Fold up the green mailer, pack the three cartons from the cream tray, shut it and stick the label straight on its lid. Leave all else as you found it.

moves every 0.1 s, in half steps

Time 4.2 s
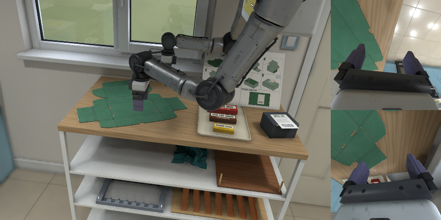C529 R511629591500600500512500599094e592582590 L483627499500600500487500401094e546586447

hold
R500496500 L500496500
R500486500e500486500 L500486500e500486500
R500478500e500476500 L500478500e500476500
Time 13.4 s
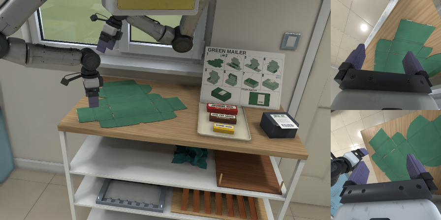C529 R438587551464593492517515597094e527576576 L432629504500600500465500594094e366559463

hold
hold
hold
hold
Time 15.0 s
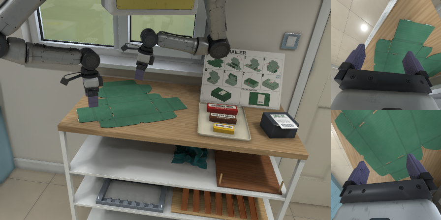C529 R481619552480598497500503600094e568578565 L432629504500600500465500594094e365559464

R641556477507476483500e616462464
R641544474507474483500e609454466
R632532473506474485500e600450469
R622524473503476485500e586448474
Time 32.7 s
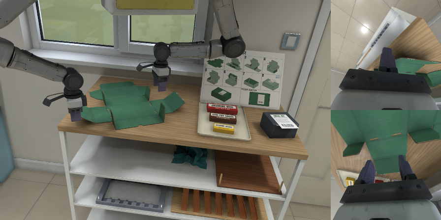C529 R499632553500600500465500594063e580576558 L419645490500600500464500593000e363552454

R405514460 L565504486
R412530465 L567504490e537538497
R425556470 L566504491
R442578477 L565504493
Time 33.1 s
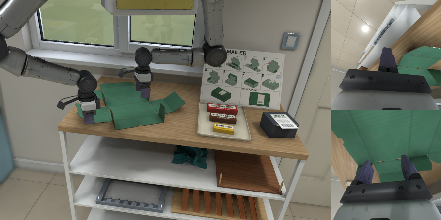C529 R480640545500600500465500594070e561584552 L433646488500600500464500593000e371560453

R467594488 L567504490
R486596495 L568506493
R498568499 L566508501
R503536500 L563508512
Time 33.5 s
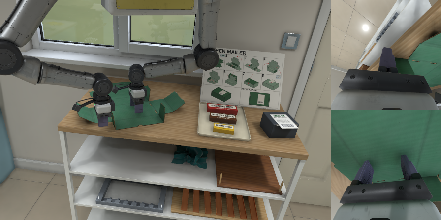C529 R475658543500600500465500594070e553587548 L448648486500600500464500593000e382567452

R502520501 L556508529
R502518501 L546510539
L525508526
hold
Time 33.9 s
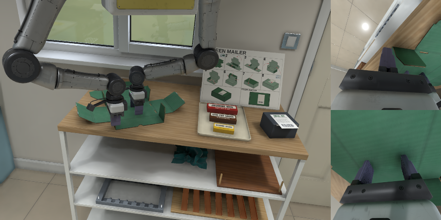C529 R475659543500600500465500594070e552587548 L458650493500600500465500593000e391574455

hold
hold
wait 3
L497498498
hold
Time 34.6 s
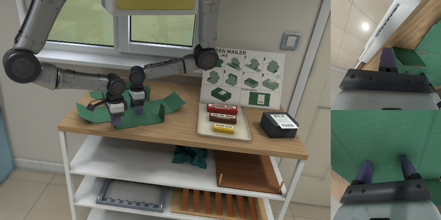C529 R475659543500600500465500594070e552587548 L458649493500600500465500593000e391574455

hold
hold
L495500516
L491498533
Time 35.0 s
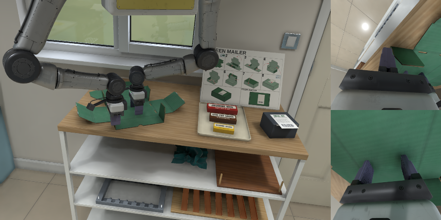C529 R475659543500600500465500594070e552587548 L457650495500600500464500593000e391574456

L489484534
L489472529
L483468537
L480468545
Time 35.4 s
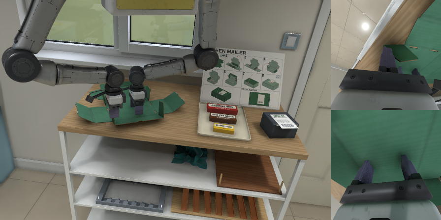C529 R475659543500600500465500594070e552587548 L455644501500600499465501593000e389575459

L477474555
L476482559
L475492564
L475504561
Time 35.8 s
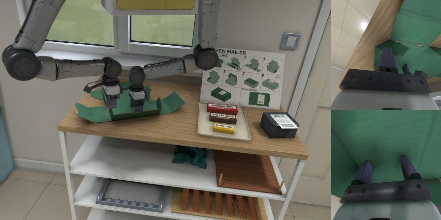C529 R475659543500600500465500594070e552587548 L451640513500600499465501594000e386575465

L476514557
L481516546
L489488522
L496456505498500499540
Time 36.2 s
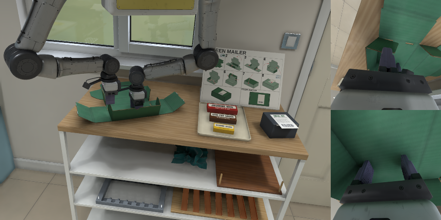C529 R475659543500600500465500594070e552587548 L448638521500600500465501593000e385576470

L488458523488500496540
L478478553474500491540
L473486570468498489540
L473488570467498488540
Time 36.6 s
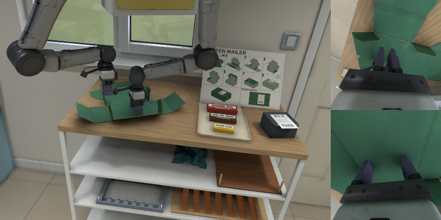C529 R475659543500600500465500594070e552587548 L443633532507598481464520591017e384577480

L473490570469500487540
L472492571471500489540
L470498577471500489535
L468504583473500490500
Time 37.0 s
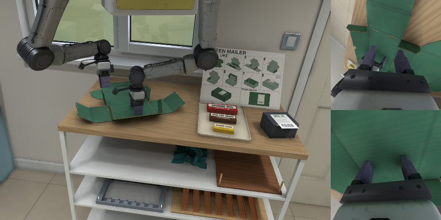C529 R475659543500600500465500594070e552587548 L437632549516590460468543584053e385578497

L466508584474500491500
L467510578477498491500
L480512550485500494500
L493514517496500499500
